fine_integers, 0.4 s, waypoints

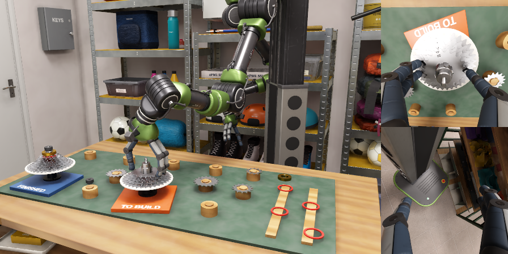R 92 -142 844, -4 56 -82, 63 66 42, 126, tips 0 -75 146, 12 74 147, -12 74 147. L 499 611 999, -1 0 -100, 85 -53 -1, 86, tips 0 51 146, 12 -52 147, -12 -52 147. Base. Camera 427 1541 1352, -6 -97 -24, -100 7 -2
9167,-14230,84383,-9186,-26391,-7954,12610,0,-7485,14559,1151,7368,14672,-1152,7368,14672,49900,61115,99905,-27388,-15244,101,8568,0,5118,14552,1152,-5158,14670,-1151,-5163,14673,0,0,0

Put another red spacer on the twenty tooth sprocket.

9179,-14230,84384,-9183,-26393,-7967,12610,0,-7483,14560,1152,7360,14675,-1151,7360,14675,49693,61217,102947,-27386,-15244,95,8702,0,5254,14550,1152,-5130,14668,-1151,-5135,14670,-6,7,1
